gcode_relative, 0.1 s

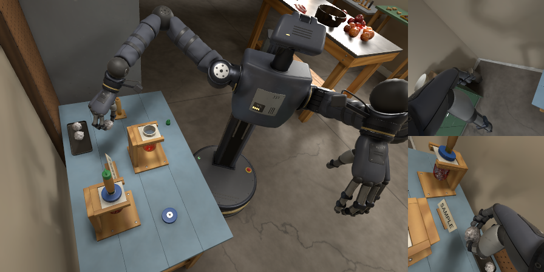R 348 -611 199, 1 -1 -100, 95 -31 1, 32, tips 16 22 124, 24 68 125, 6 70 125, -10 42 58, -22 41 53. L 594 85 492, 0 0 -100, -100 0 0, 96, tips 15 12 123, 21 -106 124, 4 -106 125, -13 -107 122, -28 -104 102. Base. Camera 904 -267 915, -65 4 -76, -16 97 19

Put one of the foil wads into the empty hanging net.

T1 G91 G1 X-2.7 Y22.8 Z10.6 A0.0 B0.1 C2.4 S17.1
